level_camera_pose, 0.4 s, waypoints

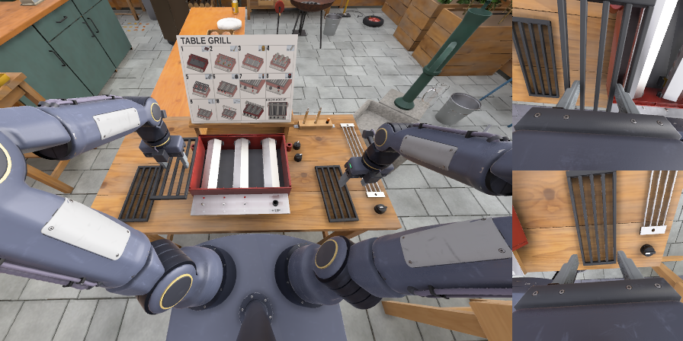R 328 540 288, 0 100 0, 100 0 5, 68. L -274 512 342, 0 100 0, 100 0 2, 60. Base. Camera 1504, 0 85 53, 100 0 0
R582635322500600500600500505068 L432628335500600500600500502060 B500500500

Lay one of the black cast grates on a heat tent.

L465619346500600500600500502050
